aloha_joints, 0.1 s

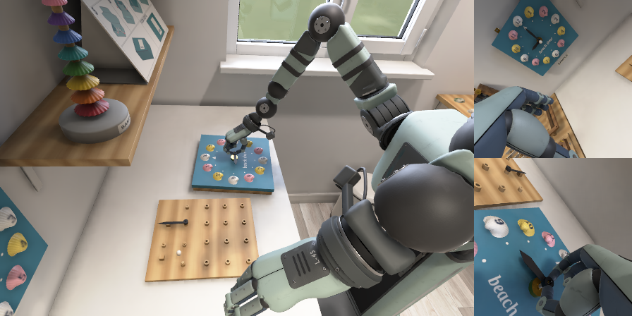R joints 145 30 -29 120 -23 12 -41, 452 -379 56, 4 5 -100, 100 2 4, 4, tips 13 27 90, 15 48 92, 5 38 52, -9 36 47. L joints 151 32 56 96 67 -18 -29, 527 193 334, 0 0 -100, -100 0 0, 81, tips 13 10 103, 18 -89 104, 3 -89 105, -11 -90 102. Torso joints 671. Base. Camera 615 303 672, -19 -72 -67, -98 19 7
[2.638, 0.564, 0.976, 1.681, 1.176, -0.312, -0.498, 1.00, 0.013, 0.010, 0.103, 0.018, -0.089, 0.104, 0.003, -0.089, 0.105, -0.011, -0.090, 0.102, 2.539, 0.516, -0.503, 2.096, -0.398, 0.216, -0.712, 0.04, 0.013, 0.027, 0.090, 0.015, 0.048, 0.092, 0.005, 0.038, 0.052, -0.009, 0.036, 0.047, 0.671, 0.000, 0.000, 0.000]

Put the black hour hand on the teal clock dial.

[2.638, 0.564, 0.976, 1.681, 1.176, -0.312, -0.498, 1.00, 0.013, 0.010, 0.103, 0.018, -0.089, 0.104, 0.003, -0.089, 0.105, -0.011, -0.090, 0.102, 2.523, 0.525, -0.497, 2.091, -0.401, 0.227, -0.718, 0.00, 0.014, 0.032, 0.088, 0.016, 0.041, 0.089, 0.005, 0.038, 0.052, -0.009, 0.037, 0.047, 0.671, 0.000, 0.000, 0.000]
